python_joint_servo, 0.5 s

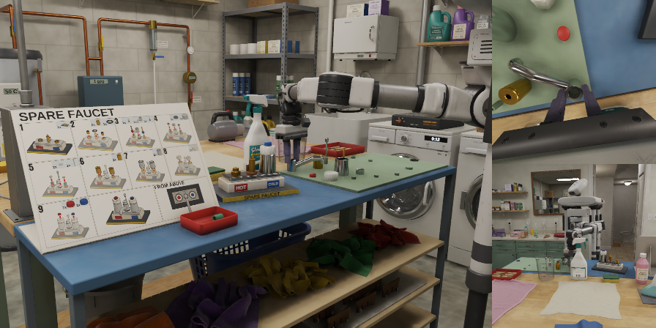R joints -55 96 95 82 82 86 -33, 805 137 913, -3 -3 -100, -12 99 -2, 31. Torso joints 649. Base. Camera -339 1082 1208, 82 -54 -21, -55 -84 1
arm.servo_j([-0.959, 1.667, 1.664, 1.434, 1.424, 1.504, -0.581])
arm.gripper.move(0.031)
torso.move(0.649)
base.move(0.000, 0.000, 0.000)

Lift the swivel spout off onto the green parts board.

arm.servo_j([-0.958, 1.665, 1.666, 1.434, 1.426, 1.502, -0.582])
arm.gripper.move(0.046)
